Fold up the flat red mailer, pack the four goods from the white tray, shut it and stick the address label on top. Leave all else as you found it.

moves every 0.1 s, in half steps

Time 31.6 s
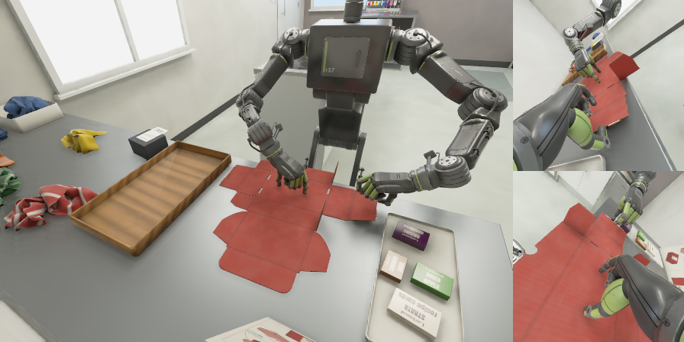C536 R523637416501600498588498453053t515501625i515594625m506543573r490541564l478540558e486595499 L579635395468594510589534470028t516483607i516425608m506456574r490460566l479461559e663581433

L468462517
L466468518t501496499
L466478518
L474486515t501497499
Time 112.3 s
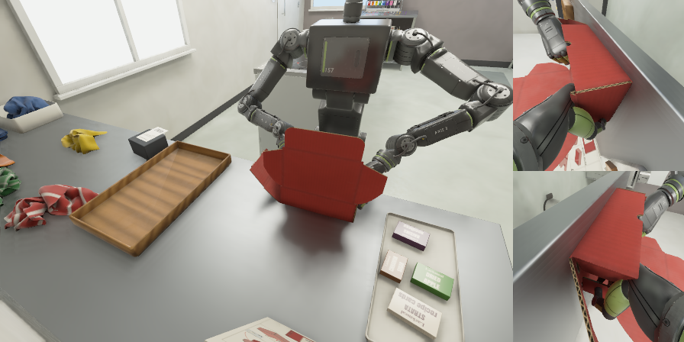C536 R518632409453547425585500447000t516536607i519549608m506546562r490543556l478541551e485610524 L568636389479565427595495468021t515466623i521429625m504432625r488433622l473431609e669578434

Lr500506500
Lt501494498i500504499m500501499r500499500l500499500
Lt502478493i499511498m500504498
Lt504467485i499518495m500508496
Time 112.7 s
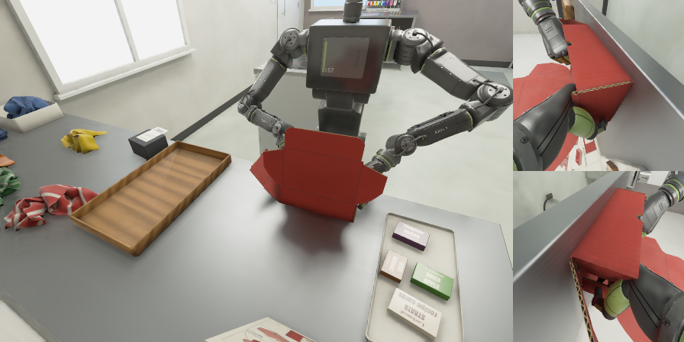C536 R518632409453547425585500447000t516536607i519549608m506546562r490543556l478541551e485610524 L568636388479564426595495468018t516465623i521431625m504434625r488436622l473434609e669578435

L501498502t503471486i499517495m500509497
Lt503473487i499517495m501510497r500506498l500501500
R496524505 L498496504501500502500m501510497l500502500
L498494504502500511500t504474487i500518494m501511496l500503500
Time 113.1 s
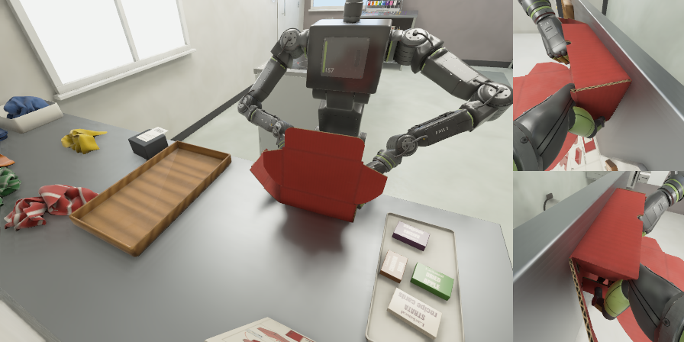C536 R518632409453547425585500447000t516536607i519549608m506546562r490543556l478541551e485610524 L569636388479565427595495468011t515461622i520435624m504436625r488437621l473434609e669578435

L499494503506500520500t504472486m500511496
L501494502507500522500
L501492502506500520500
L500494500502502513500t505471485i499514495
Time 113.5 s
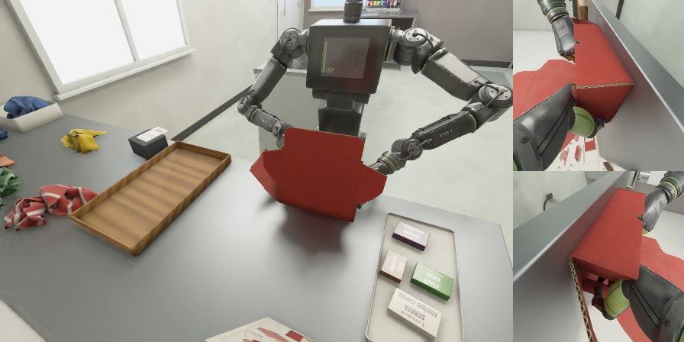C536 R518632409453547425585500447000t516536607i519549608m506546562r490543556l478541551e485610524 L568636389471565430595509469010t515462622i522437624m504436625r487436622l473436609e672580437

hold
hold
L500508500t505473487i499511496m500508497
L500522500t504480492i499507498m500506498r500504499
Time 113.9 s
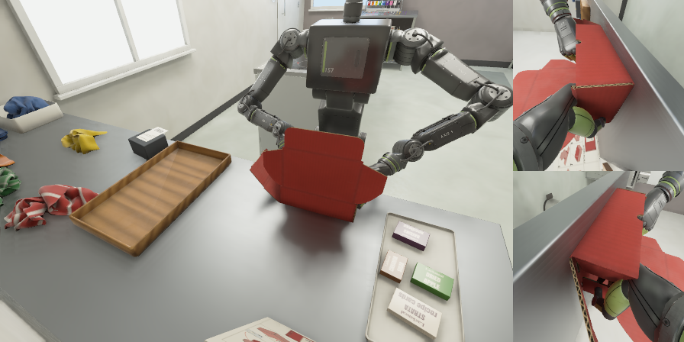C536 R518632409453547425585500447000t516536607i519549608m506546562r490543556l478541551e485610524 L568636388469564430594511469010t515462622i522438624m504437625r487436622l473436609e672580437

L500532500499500503500t503485494i499504499m500505498r500503499
L500542500t504488496i499502500m500504499
L502544499t502490497m500503499
Lt503491497m501502499
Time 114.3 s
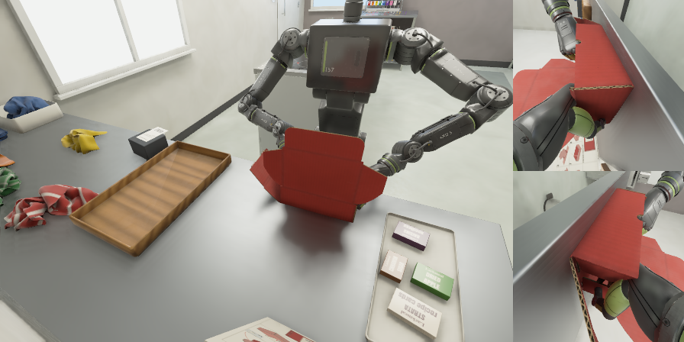C536 R518632409453547425585500447000t516536607i519549608m506546562r490543556l478541551e485610523 L568637389469565431594512469012t513464623i521438624m504437625r487437622l473436609e671581437

Lt503492498i500501500r501502500
L503542498t503492498i500500499
Lt504493499i500499500m500501500
hold
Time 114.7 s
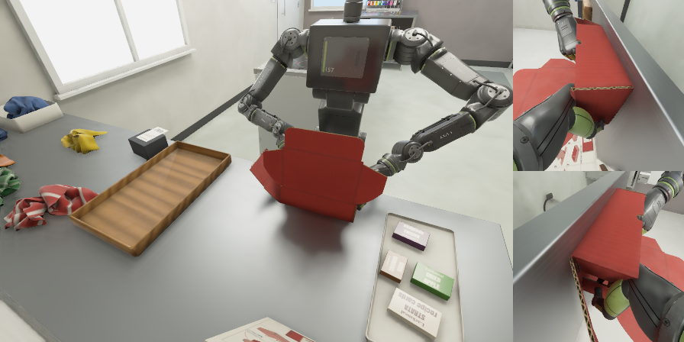C536 R518632409453547425585500447000t516536607i519549608m506546562r490543556l478541551e485610523 L568637389469567432594513470013t512465623i521437624m504437624r488437622l473436609e671580436

Lt504490497i500501500m500502500r500503499
L502534496491502497500t505478492i500508498m500505498r500504499
L502530496488502493500t507467484i500514495m500508497r500506498
L501524497488502493500
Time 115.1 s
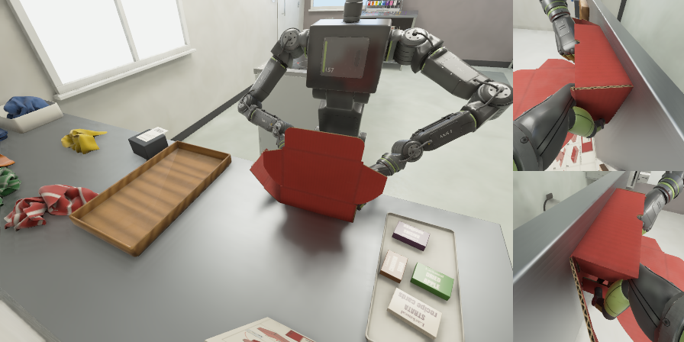C536 R518632409453547425585500447000t516536607i519549608m506546562r490543556l478541551e485610523 L568637389471567431595509469009t512463623i521440624m504438624r488438622l473436609e670578435

L499518498488502493500t506471486m500508497l500502500
L496514501488504493500t505479492i499506498m500505499r500503499
L494508499489504495500t503487495i499503499m500503499r500502499
L494504499491502494500t501495499i500501500m500501500r500501500l500499500
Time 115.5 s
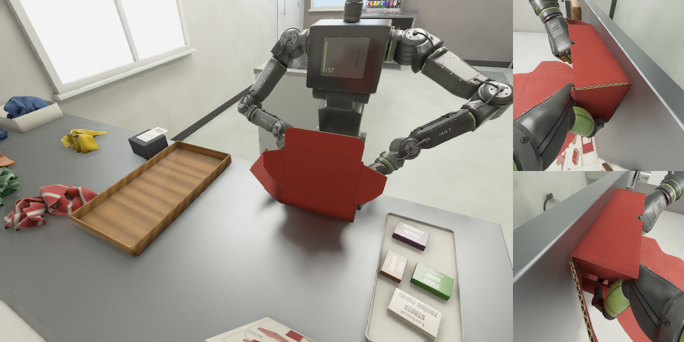C536 R518632409453547425585500447000t516536607i519549608m506546562r490543556l478541551e485610524 L568637389475566430595501468008t513462623i521440624m504439624r487439621l473438609e669577434

L493500500490502492500t499500500i501500500m500499500r500499500l500498500
L493494500490502492500t499502500i501499500m500497500r500497500l500496500
L494492499493500493500t499502499i500497500m500495500r500494500l500494500
L497494499497500495500m500496500
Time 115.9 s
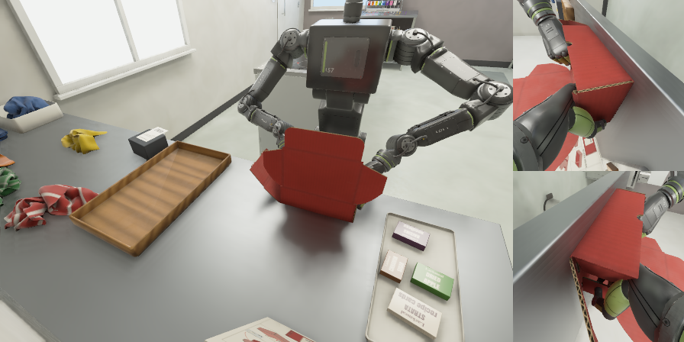C536 R518632409453547425585500447000t516536607i519549608m506546562r490543556l478541551e485610524 L567636388478565427594494467015t513467624i522437624m504437624r487436621l473434609e668577434

Lm500499500
Lt499499499i500500499
Lt502503501i499496501m500504501r500504500l500505500
hold
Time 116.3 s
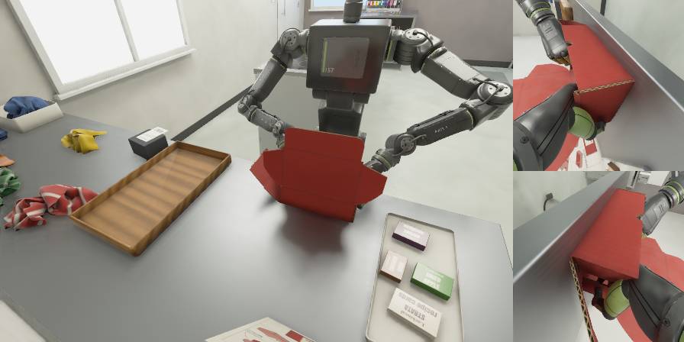C536 R518632409453547425585500447000t516536607i519549608m506546562r490543556l478541551e485610524 L567636388479564427594493467018t513468623i521435624m504436625r487434621l473432609e668576433

Lt502504501i500496501m500504500r500504500
Lt501495499i500501500m500501499r500503500
Lt502483495i500508498m500504498
hold
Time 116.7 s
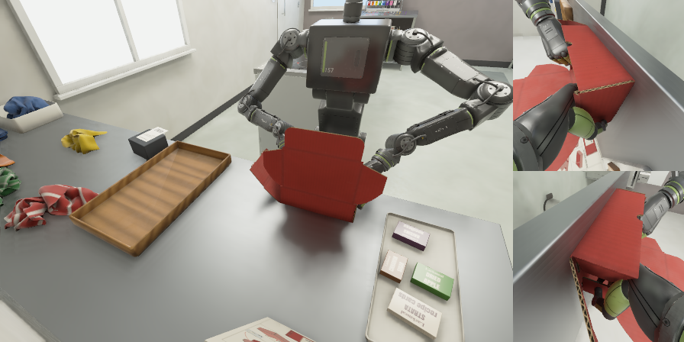C536 R518632409453547425585500447000t516536607i519549608m506546562r490543556l478541551e485610524 L567636388479564426594493467016t515466623i521434625m504437625r487439621l473436609e668576433

L500498500501500502500i500507498m500505498r500501500l500501500
L497496502503500508500t502486495i500506498m501506497
L498496501506500515500t502483493i500508498m501507497
L498496501506500520500t503479491i499509497m501508497
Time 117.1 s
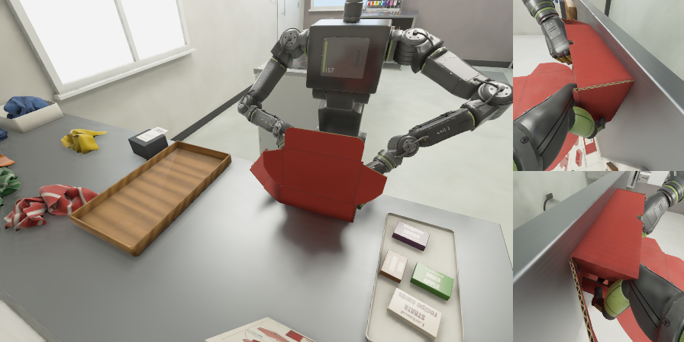C536 R518632409453547425585500447000t516536607i519549608m506546562r490543556l478541551e485610524 L568636388475565428594499467011t515463622i521438624m504438624r487439621l473437609e669577434

L499496503506500520500t503476489i499510497m500509497r500504499
L499494503506500520500t504473487i499511496m500510496r501506498
L498494501505502518500t505472486
Lt506470486i500511497m500512495r501507497l499503500
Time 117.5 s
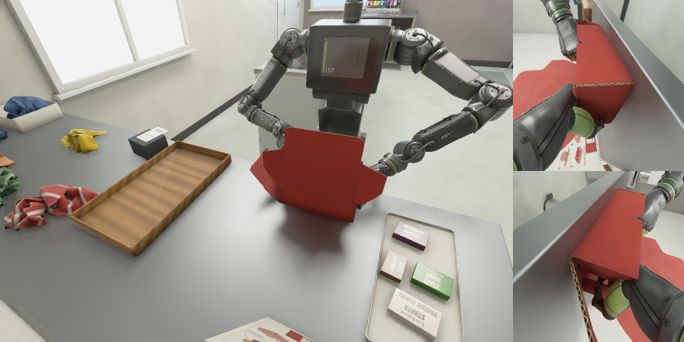C536 R518632409453547425585500447000t516536607i519549608m506546562r490543556l478541551e485610524 L568636388466564431593514467008t514463622i521441623m504439625r488438622l473437609e672579436

L497494502501500504500l500502500
hold
L498496501t506469484l500503499
Li499509496
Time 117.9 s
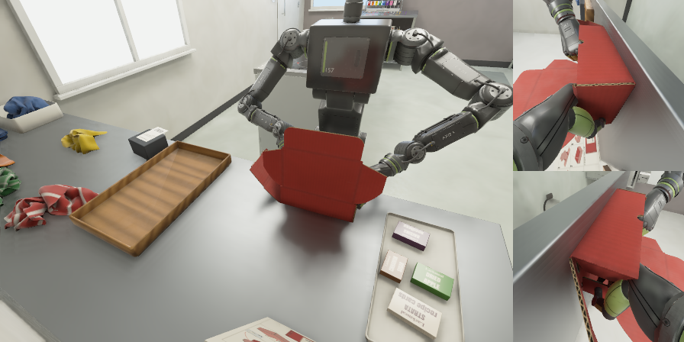C536 R518632409453547425585500447000t516536607i519549608m506546562r490543556l478541551e485610524 L568636388466564431593514467008t514463623i521442624m504440625r488438622l473437609e672579436

hold
Lt506469485l500502500
L497498502497500499500
L497498502496500493500t506471486i500507497m501510495
L496498501495500489500t506476489i500504498m501509496r500505498
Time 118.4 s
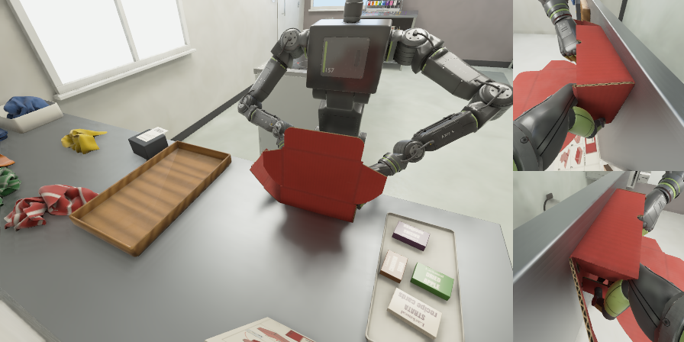C536 R518632409453547425585500447000t516536607i519549608m506546562r490543556l478541551e485610524 L568636388469565430594509467007t515463623i521441624m504440625r488439621l473438609e671578436

L494498502495500489500t504483494i500503499m500506497r500504499
L495500503495500489500t501494498i500502499m500502499r500501500l500499500
L495500503495500489500t499501500i500499500m499499500r500498500l500497500
L494502502495500489500t499502500i500498500m500497500r500496500l500495500
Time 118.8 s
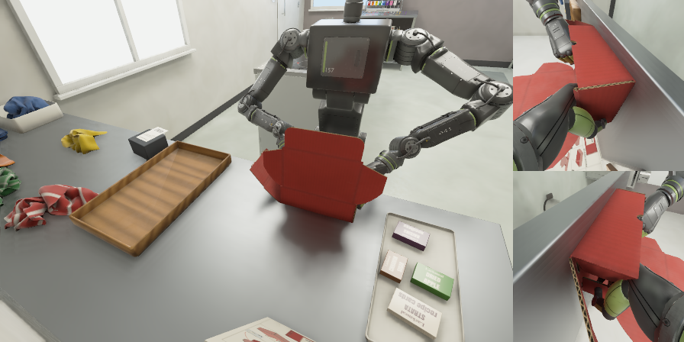C536 R518632409453547425585500447000t516536607i519549608m506546562r490543556l478541551e485610524 L567636388474564428594500466012t515466623i521439624m504439625r488439621l473437609e669577434

L496502501495500489500l500497500
L498502501497500492500t499499499
L500502500499500496500
hold
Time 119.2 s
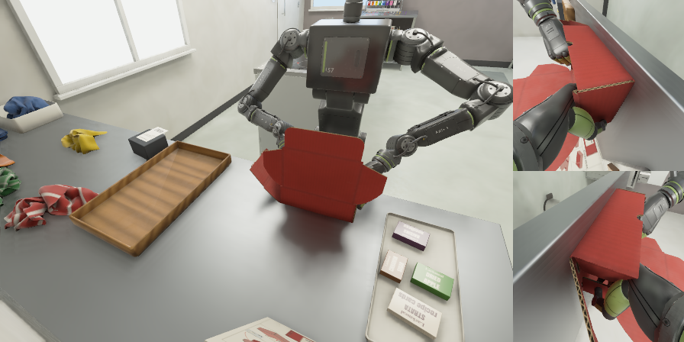C536 R518632409453547425585500447000t516536607i519549608m506546562r490543556l478541551e485610524 L567636388477564427594495466016t514468623i521438624m504437625r488436621l473435609e668576434

Lt500503501i500495501m500504500r500504500l499505500
hold
Lt501503501m500504500r500505500l500505500
Lt501494499i500501500m500501499r500502500l501500500
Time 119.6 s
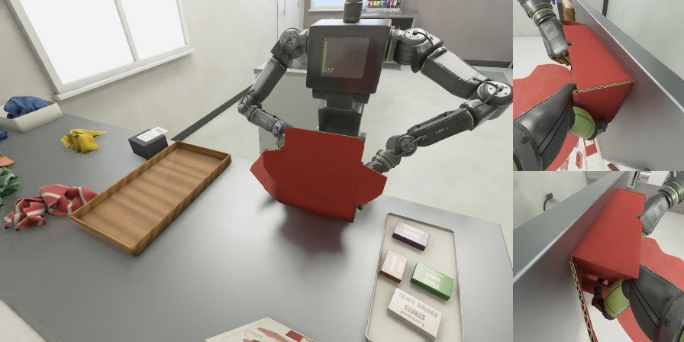C536 R518632409453547425585500447000t516536607i519549608m506546562r490543556l478541551e485610524 L567636388477564427594495466019t515470624i521433625m504439625r488440621l473440609e668576433

Lt502482495i500508498m501503498l500499500
hold
Lt501487496i500507499m500505498l499500500
L498498504503500508500t502485495i500506499m500507498r500501500
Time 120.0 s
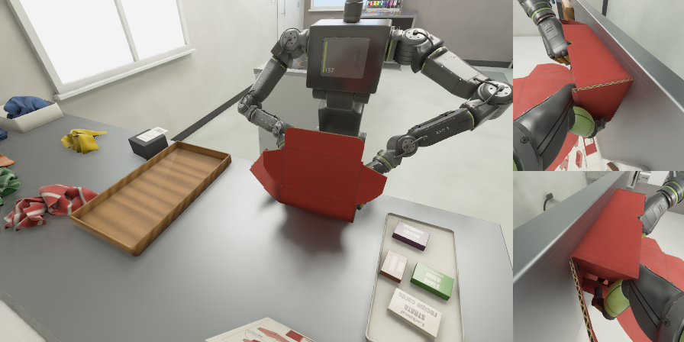C536 R518632409453547425585500447000t516536607i519549608m506546562r490543556l478541551e485610524 L567636388477564427594496466011t515464623i521438624m504439625r487440621l472439609e668576433

L498498504506500515500t502482493i499508498m500508497r500502500
L498498501507500517500t503478491i499509497m501509497r500501500
L498496501506500515500t504475488i499510496m500509496r501505498
L497496502502500506500t505472486i500510496m500510495r501506498
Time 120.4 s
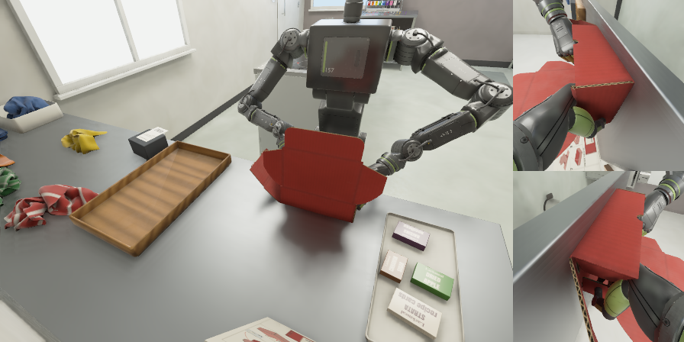C536 R518632409453547425585500447000t516536607i519549608m506546562r490543556l478541551e485610524 L568636388470565430594507467008t514464623i520441623m504440625r488440622l472439609e670578435

L497498502498502497500t506470485i500510496r501507497
L495498503494502492500t506469485i500512496m501512495l500503500
L495498503496500491500
Lr500505498
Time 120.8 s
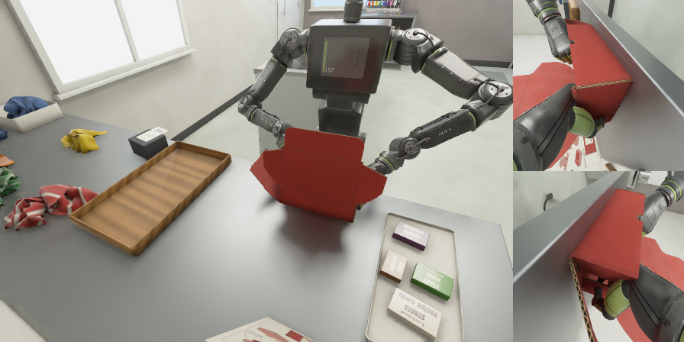C536 R518632409453547425585500447000t516536607i519549608m506546562r490543556l478541551e485610524 L568636388474565428594500466006t515463623i521442624m504442625r488441621l472441609e669577434

hold
hold
L495508503t504476490i499507497m500507497
L495520503t504482493i499504498m500506497r500503499
L496530505500500500500t504485495i499502499m500504498
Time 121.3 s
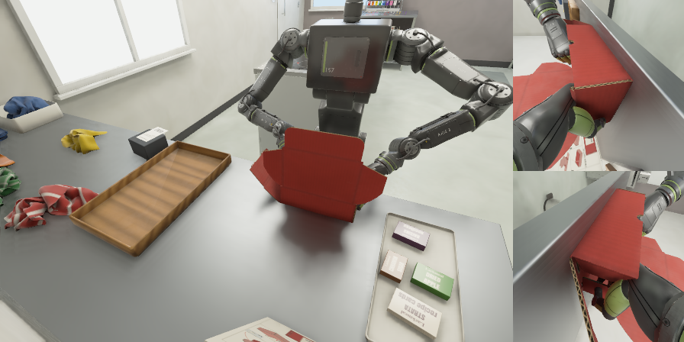C536 R518632409453547425584500447000t516536607i519549608m506546562r490543556l478541551e485610524 L568637388474564428594501466007t514464623i521442623m504442625r487442621l472442609e669578434

L497538502t503487496i500501500r500501500
L497538502t503489497m500503499
Lt503489497i500499501m500502500
Lt504490497
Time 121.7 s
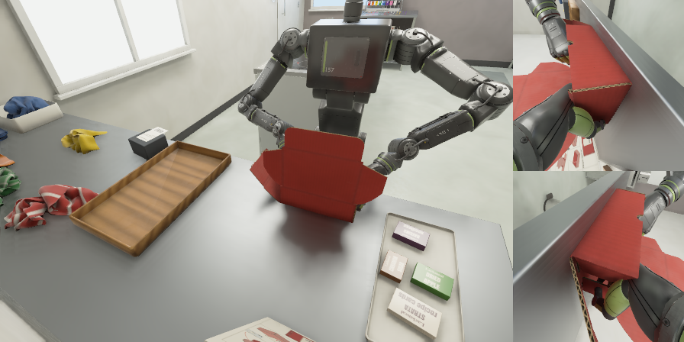C536 R518632409453547425585500447000t516536607i519549608m506546562r490543556l478541551e485610523 L567638388475566429594501467009t511466624i521442624m504443624r487442621l472442609e668577434

Lt505490497i500498500
Lt505491498
Lm500501499
Lt505487497i500501500m500502499
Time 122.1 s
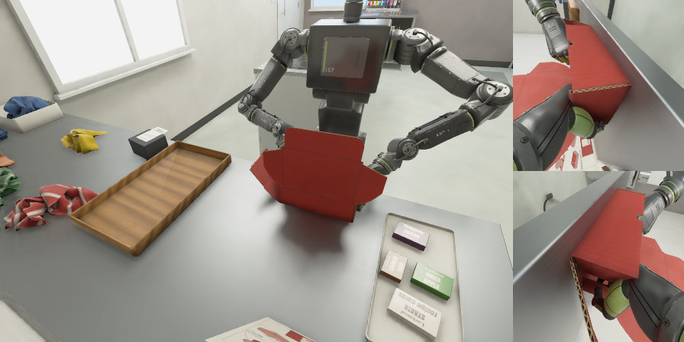C536 R518632409453547425585500447000t516536607i519549608m506546562r490543556l478541551e485610523 L567638389475567430594500467011t511468624i521440624m504443625r487442621l472442609e667577433

L501524497493502500500t507476491i500507498m500505498r500502499
L501518497t508467485i500512496m501507497r501503499
L499514498490502500500t507472488i500508497m501506497
L498508501t505480493i500504498m500504498r500501500l500501500
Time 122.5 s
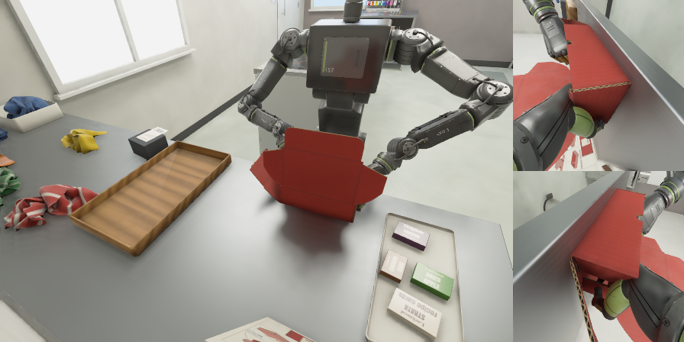C536 R518632409453547425585500447000t516536607i519549608m506546562r490543556l478541551e485610524 L567638388477567429594498467005t512465623i521445623m505444624r488443621l472442609e667576433

L498504501493502500500t501494499i499500500m499501500r499500500
L498498501t499502500i500498500m499499500r499499500l500499500
L497494502493502500500t499504500i500497500m500497500r500497500l500496500
L497490499i500497500r500497500
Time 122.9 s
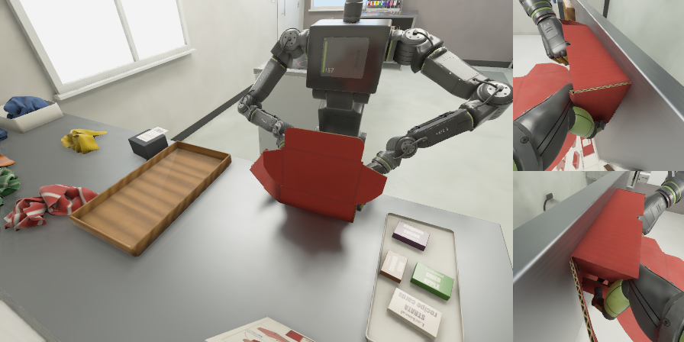C536 R518632409453547425585500447000t516536607i519549608m506546562r490543556l478541551e485610524 L567637388477566428594495466011t512468624i521442623m504442625r487442621l472441609e667577433

hold
L500494500497500499500
L500498500
Lt504500501i500494502m500504501r500504501l500505500
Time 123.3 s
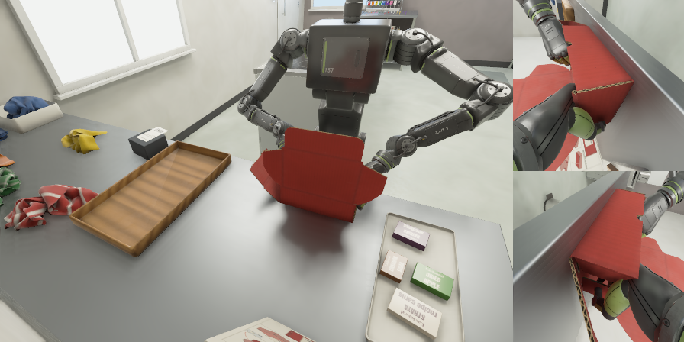C536 R518632409453547425585500447000t516536607i519549608m506546562r490543556l478541551e485610524 L567636388477564427594495466015t511469624i521439623m504440625r487440621l472438609e668577433

hold
Lt503499500m500499500r500501500l500501500
Lt502485496i500506499m500501498
Lt502472489i500514496m501505496
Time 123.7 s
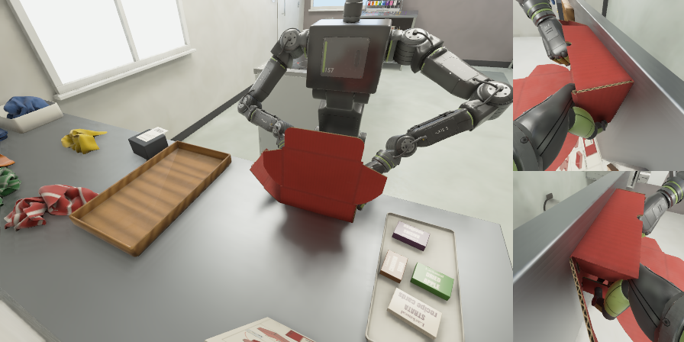C536 R518632409453547425585500447000t516536607i519549608m506546562r490543556l478541551e485610524 L567636388477564427594495466015t515467624i521435625m504440625r487442622l472441609e668577433

Lt503466484i500519493m501510495
L497498502499500503500t503470485i500513494m501510495r501506498
L496496505505500514500t503471486i499513495m500512495l500501500
L496494505507502522500r501507497
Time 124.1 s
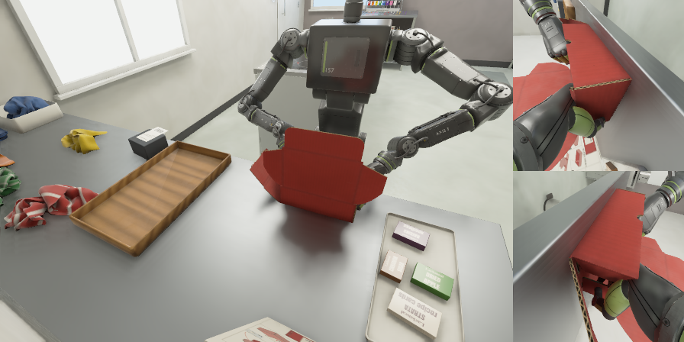C536 R518632409453547425585500447000t516536607i519549608m506546562r490543556l478541551e485610524 L568637388476564428594498467005t514462622i521443623m505442624r487441622l472440609e669577434

L496496505503502508500i499511496
L495496503496502491500t503470485i500509496l501503499
L495496503497502499500
L495494503501502512500r501506498
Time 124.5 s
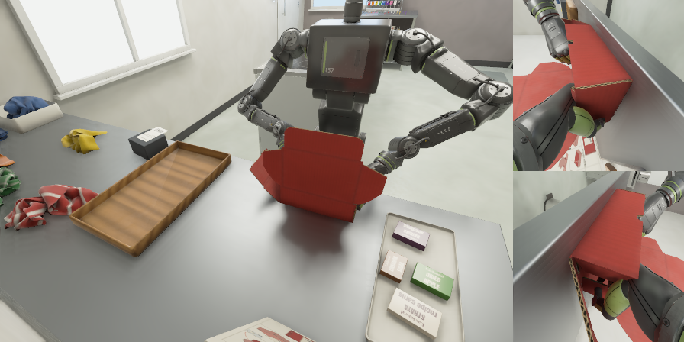C536 R518632409453547425585500447000t516536607i519549608m506546562r490543556l478541551e485610524 L568637388475565428594500466005t513463623i521444623m504443624r487442621l473442609e669577434

L495496503501500504500l500501500
L495496503497500495500i499508497
L495496503497502495500t503470485
L495496503497502499500
